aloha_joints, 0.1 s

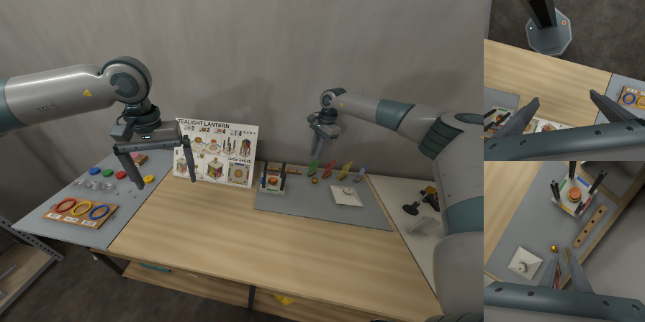R joints 97 53 -98 72 -85 89 -74, 682 -483 152, -2 0 -100, 100 6 -2, 28. L joints 104 33 -83 114 -73 98 -96, 510 115 281, 0 0 -100, 0 100 0, 128. Torso joints 726. Base. Camera 141 -19 613, 77 -16 -62, -21 -98 0
[1.816, 0.568, -1.453, 1.995, -1.279, 1.709, -1.681, 1.00, 1.692, 0.923, -1.718, 1.265, -1.484, 1.558, -1.293, 0.22, 0.726, 0.000, 0.000, 0.000]

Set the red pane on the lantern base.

[1.816, 0.568, -1.453, 1.994, -1.279, 1.710, -1.682, 1.00, 1.680, 0.970, -1.714, 1.163, -1.503, 1.563, -1.660, 0.22, 0.726, 0.000, 0.000, 0.000]
